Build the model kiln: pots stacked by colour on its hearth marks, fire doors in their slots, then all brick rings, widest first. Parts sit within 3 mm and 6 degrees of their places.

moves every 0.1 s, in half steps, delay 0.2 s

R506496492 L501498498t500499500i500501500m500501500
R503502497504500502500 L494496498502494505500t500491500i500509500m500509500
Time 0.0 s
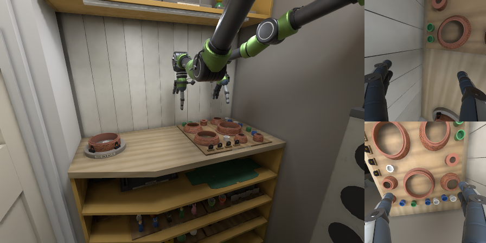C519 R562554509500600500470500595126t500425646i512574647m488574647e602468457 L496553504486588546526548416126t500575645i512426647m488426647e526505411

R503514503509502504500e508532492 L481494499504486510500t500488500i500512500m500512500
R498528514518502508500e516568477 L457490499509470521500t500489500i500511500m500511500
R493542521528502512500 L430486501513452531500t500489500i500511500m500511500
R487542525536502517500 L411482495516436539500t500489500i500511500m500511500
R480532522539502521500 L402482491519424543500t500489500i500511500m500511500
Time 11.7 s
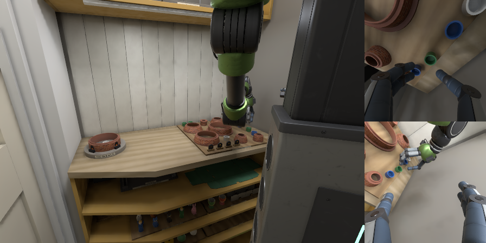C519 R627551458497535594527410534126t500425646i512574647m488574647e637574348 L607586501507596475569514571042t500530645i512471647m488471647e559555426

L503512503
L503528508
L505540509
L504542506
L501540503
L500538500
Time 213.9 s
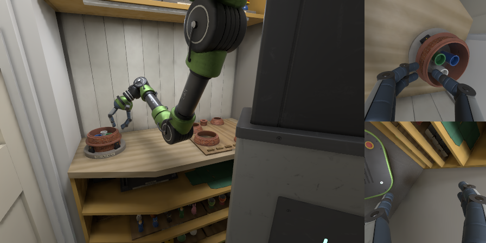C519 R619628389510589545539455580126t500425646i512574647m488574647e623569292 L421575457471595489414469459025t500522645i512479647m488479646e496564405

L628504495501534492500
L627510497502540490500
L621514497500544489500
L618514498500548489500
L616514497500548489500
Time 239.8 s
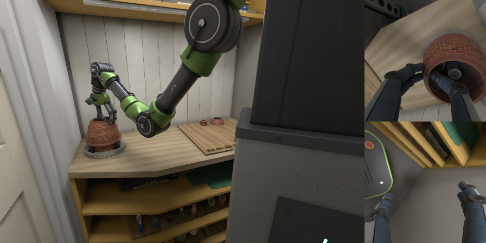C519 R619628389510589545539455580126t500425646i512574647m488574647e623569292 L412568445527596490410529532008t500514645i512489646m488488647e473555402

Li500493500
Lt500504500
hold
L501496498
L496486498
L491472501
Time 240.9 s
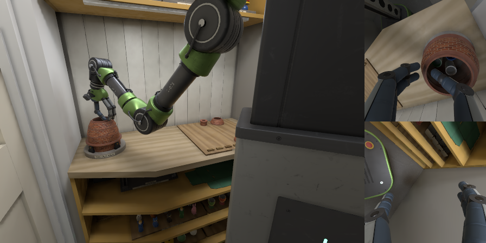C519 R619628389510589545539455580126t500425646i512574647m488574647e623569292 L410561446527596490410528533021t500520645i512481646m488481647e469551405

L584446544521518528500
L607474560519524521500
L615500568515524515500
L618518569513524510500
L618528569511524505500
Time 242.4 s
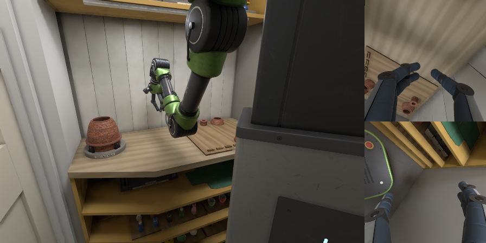C519 R619628389510589545539455580126t500425646i512574647m488574647e623569292 L474564486516599494432516571021t500520645i512481646m488481647e503560416

L618528569497522497500
L616530569506522500500
L617530567516522503500
L617530567524522504500
L617530567530522502500
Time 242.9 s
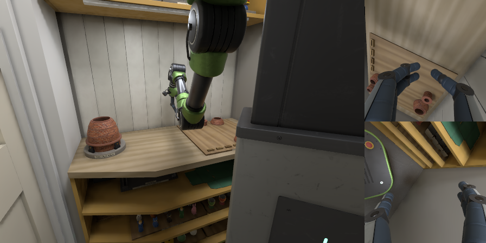C519 R619628389510589545539455580126t500425646i512574647m488574647e623569292 L500571502517598486444521580021t500520645i512481646m488481647e513558423

L617530567530522502500
L617530567526522500500
L617530567522520500500
L616530569509520499500
L616530570496518498500
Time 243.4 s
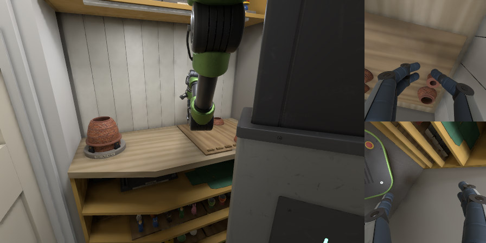C519 R619628389510589545539455580126t500425646i512574647m488574647e623569292 L525578517514599502459504591021t500520645i512481646m488481647e523558423

L608528569480516500500
L595524564468514504500
L566514543465510505500
L537506524470506505500
L516500509474502504500
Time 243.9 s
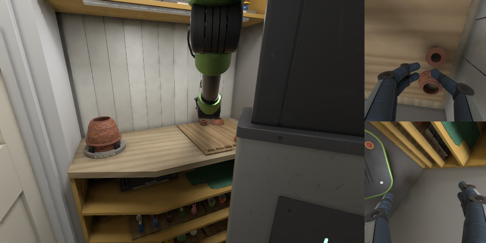C519 R619628389510589545539455580126t500425646i512574647m488574647e623569292 L549585532512599489470514594021t500520645i512481646m488481647e534541440

L506498502477500503500
hold
L501498498493500501500
hold
hold
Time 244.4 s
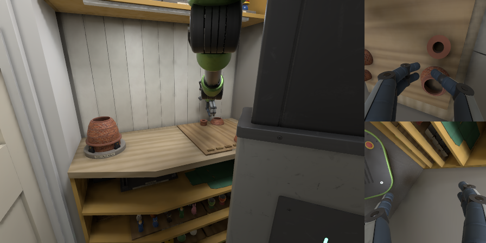C519 R619628389510589545539455580126t500425646i512574647m488574647e623569292 L552585534509595471471530591021t500520645i512481646m488481647e536528449

hold
hold
hold
L499498497
hold
L497498497
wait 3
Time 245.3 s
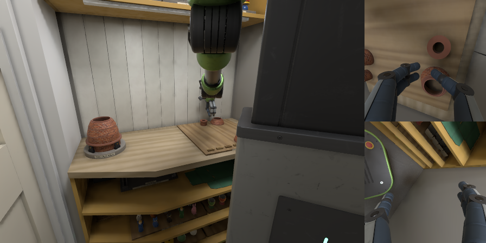C519 R619628389510589545539455580126t500425646i512574647m488574647e623569292 L552585534509595471471530591021t500520645i512481646m488481647e536528449

B501499500
B506492500
B515481500
B522472500
B524471500
B518478500
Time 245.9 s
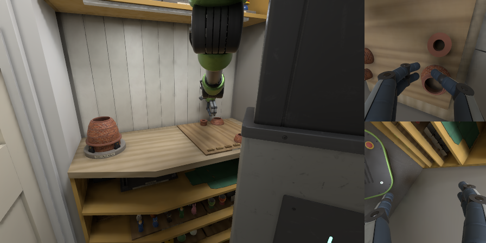C519 R624628390511589545539455580126t500425646i512574647m488574647e632569294 L556585536510595472471530591021t500520645i512481646m488481647e544528451

B508490500
hold
hold
hold
hold
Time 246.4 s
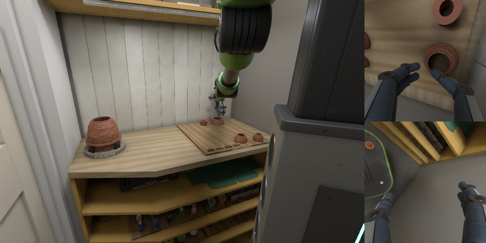C519 R635628393510589545539455580126t500425646i512574647m488574647e639569296 L568585538509595471471530591021t500520645i512481646m488481647e551529453

hold
hold
hold
hold
hold
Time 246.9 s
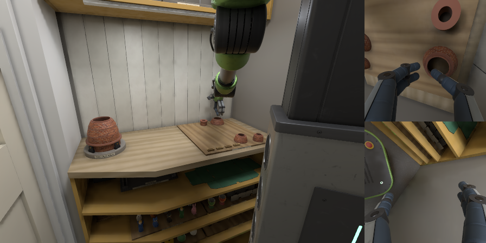C519 R635629393510589544539455580126t500425646i512574647m488574647e639569296 L568585539509595471471530591021t500520645i512481646m488481647e551528453

hold
hold
hold
hold
hold
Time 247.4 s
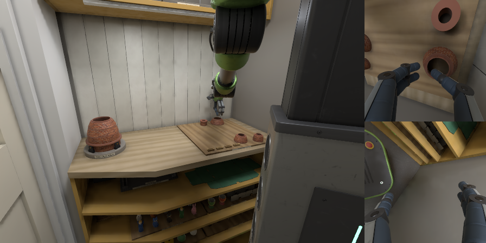C519 R635628393510589545539455580126t500425646i512574647m488574647e639569296 L567585538509595471471530591021t500520645i512481646m488481647e551528453

hold
L502526490
L506550485
L508558482
L507544483
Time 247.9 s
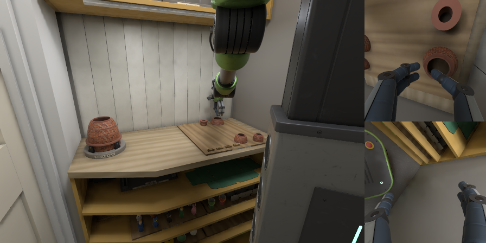C519 R635628393510589545539455580126t500425646i512574647m488574647e639569296 L567589537509595471471530591021t500520645i512481646m488481647e551530452

L504530484
L503522488
L501512492
hold
hold
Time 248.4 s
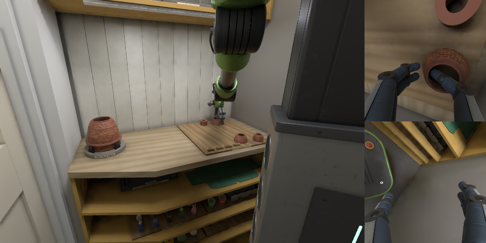C519 R635628393510589545539455580126t500425646i512574647m488574647e639569296 L569597535509595471471530591021t500520645i512481646m488481647e552533450

hold
Lt500496500i500504500m500504500
Lt500495500m500505500
Lt500495500i500505500m500505500
Lt500495500i500505500m500505500
Lt500495500i500505500m500505500
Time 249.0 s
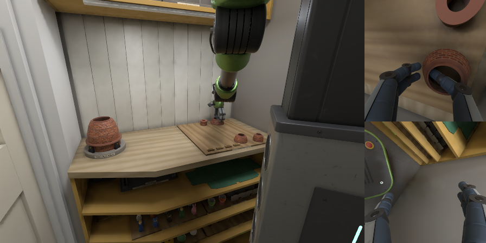C519 R635628393510589545539455580126t500425646i512574647m488574647e639569296 L569597535509595471471530591014t500516645i512485646m488485647e552533450

Lt500497500i500505500m500505500
Lt500501500i500505500m500505500
Li500505500m500501500
Lt500498499i500500499m500501499
Lt500488496i500506497m500508497
Lt500480490i500513493m500514493
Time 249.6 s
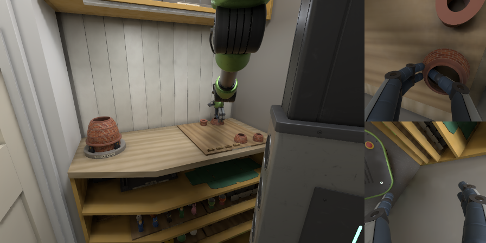C519 R635628393510589545539455580126t500425646i512574647m488574647e639569296 L569597535509595471471530591006t500514646i512491647m488490647e552533450

Lt500482491
L500494500m500514494
L498482504i500514494m500514494
L495466507
L487438501t500483492m500515493
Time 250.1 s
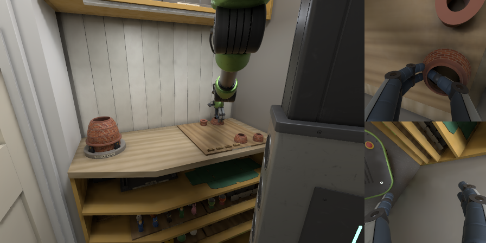C519 R635628393510589545539455580126t500425646i512574647m488574647e639569296 L569597535509595471471530591002t500510644i512492646m488491646e552533450

L473414491
L451406473500496500500t500480490i500516493m500517492
L427412456500494500500t500478488i500518491m500519490
L406430445500490500500
L392448442500486500500
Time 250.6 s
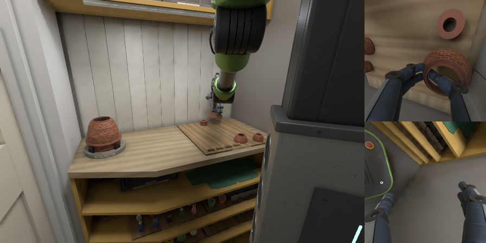C519 R635628393510589545539455580126t500425646i512574647m488574647e639569296 L561581533510595472470530591002t500510644i512492646m488491646e548537448

L384462440498482499500
L381470441497478501500
L379474442497476501500
L378476444499474502500
L377474448500474500500
